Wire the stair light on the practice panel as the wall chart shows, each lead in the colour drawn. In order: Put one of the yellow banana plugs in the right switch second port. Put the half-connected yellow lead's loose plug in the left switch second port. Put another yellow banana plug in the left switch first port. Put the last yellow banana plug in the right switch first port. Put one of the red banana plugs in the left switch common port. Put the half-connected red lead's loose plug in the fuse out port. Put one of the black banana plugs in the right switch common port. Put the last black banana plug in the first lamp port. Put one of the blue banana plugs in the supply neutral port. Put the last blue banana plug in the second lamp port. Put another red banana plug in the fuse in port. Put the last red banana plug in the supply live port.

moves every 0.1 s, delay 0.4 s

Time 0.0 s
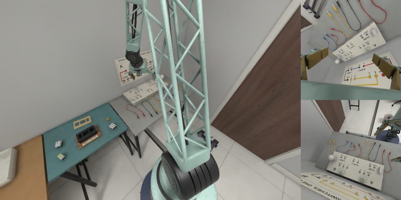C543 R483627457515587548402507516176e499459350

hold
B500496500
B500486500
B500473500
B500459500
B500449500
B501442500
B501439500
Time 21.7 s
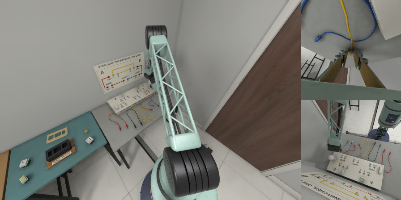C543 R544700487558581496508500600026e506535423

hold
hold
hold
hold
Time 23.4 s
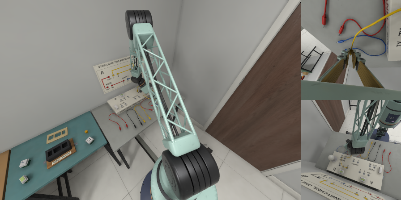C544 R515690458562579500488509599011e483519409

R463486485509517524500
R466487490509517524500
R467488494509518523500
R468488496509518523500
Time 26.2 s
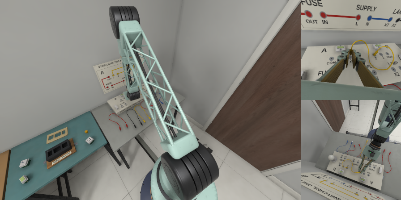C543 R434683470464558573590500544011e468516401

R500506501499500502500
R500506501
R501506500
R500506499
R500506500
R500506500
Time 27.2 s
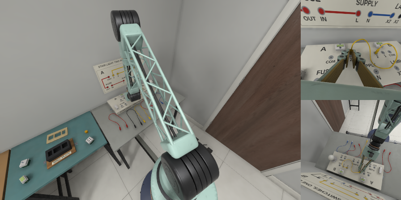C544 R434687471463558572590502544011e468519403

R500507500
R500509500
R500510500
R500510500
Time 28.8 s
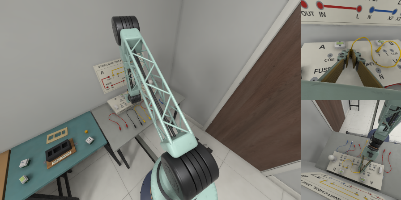C544 R434691471462557573590502545011e467525406

hold
R501499499501500500515
R500499500
hold
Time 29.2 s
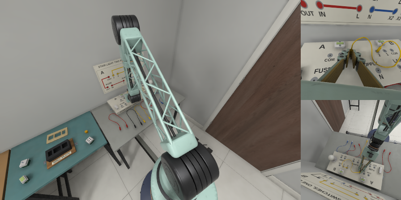C543 R434691471463559572590502545011e467523405

hold
R501499498499500500500
R506492489497500499500
R513485478494500497500
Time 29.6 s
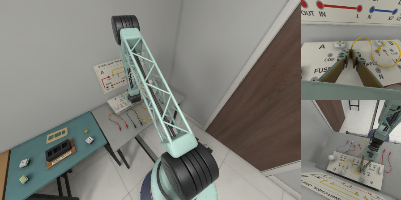C543 R434691471463558573590501545018e467524405

R518481469488500493500
R520482466483499490500
R522483464479498488500
R524485462478498487500
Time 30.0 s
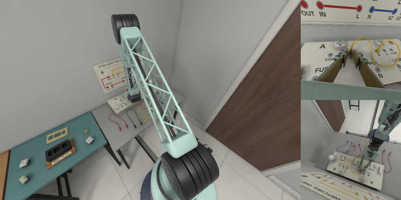C544 R435690469463559572590502544026e468521404

R524489462477498486500
R524491463476498486500
R524492464475499486500
R524494465474500485500
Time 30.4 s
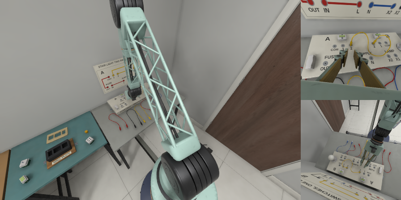C543 R442682456470575558589500545026e474501393

R523496466474500485500
R521498468475499485500
R521500469475498485500
R520502470475498485500
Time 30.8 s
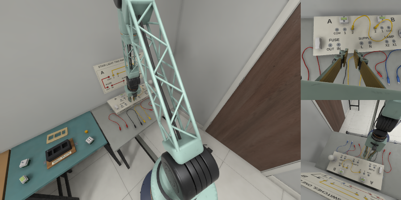C544 R452678440484594532588499548026e481487381

R519504472475498485500
R518505473475498485500
R517507475475498485500
R517510475475498484500
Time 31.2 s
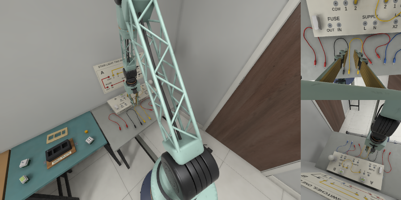C543 R461677427503600499587498550026e480486381

R516511476475498484500
R515513477475499485500
R515515478477499486500
R515518478482499489500
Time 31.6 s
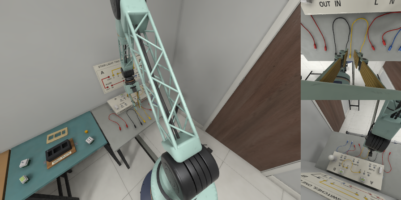C544 R469678415522592467585498553026e475498390

R512518481488500493500
R508514488494500496500
R504509494497500498500
R502505497
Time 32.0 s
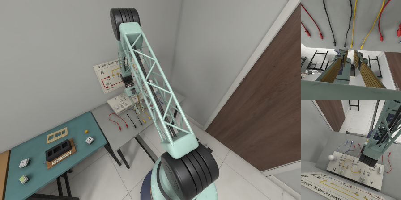C544 R475683406539571441584499555026e467521403

R501503499
hold
hold
hold
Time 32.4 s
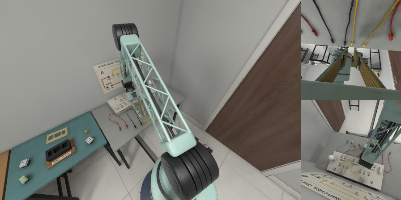C543 R478689401544560433584500555026e465532409

R503510496
R506521492501500501500
R506524491
R504519494501500501500
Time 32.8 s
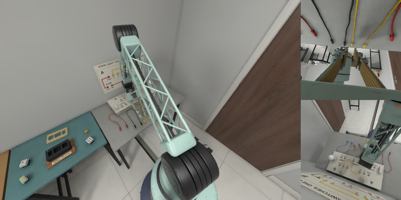C544 R479689400544560433584500555026e465533409

R502515497
R501512498
R500507499
hold
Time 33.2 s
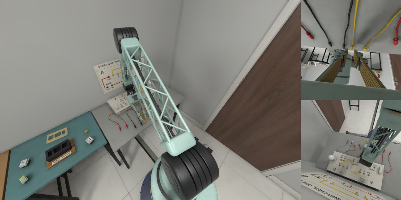C544 R480696398544560433584500555026e464537411

hold
R500502500501500501490
R500502500501500501490
R500502500501500500490
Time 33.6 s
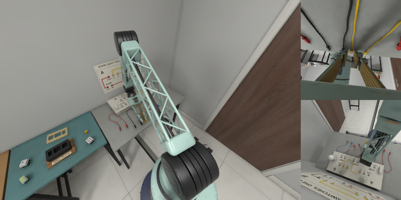C544 R481701397543561433584500555026e464540412

R500502500500500500500
R500501500500500500484
hold
hold
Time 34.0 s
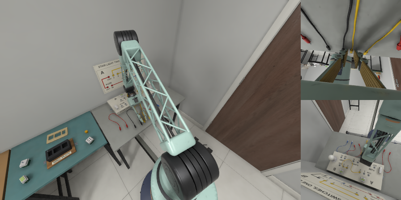C543 R481701397543562434584500555026e464539412

hold
hold
hold
R496489508505500503500
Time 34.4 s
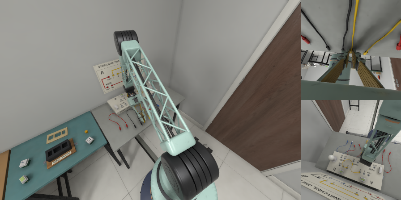C543 R481701397543561434584500555011e464540412

R491477517510501506500
R489469526516502510500
R488470531520503512500
R487471536522504513500
R485472540524504513500
